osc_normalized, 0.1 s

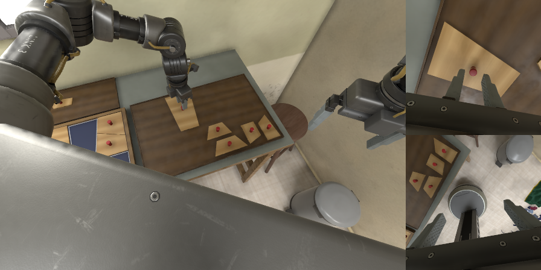R 370 -210 327, 0 1 -100, -8 -100 -1, 110. L 527 238 58, 0 0 -100, -62 -78 0, 33. Base. Camera 111 18 668, 44 14 -89, 30 -95 0

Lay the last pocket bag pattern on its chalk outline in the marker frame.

[0.000, 0.000, 0.000, 0.000, 0.000, 0.000, -1.00, -0.001, 0.003, -0.052, 0.000, 0.000, 0.000, 0.41, 0.000, 0.000, 0.000]
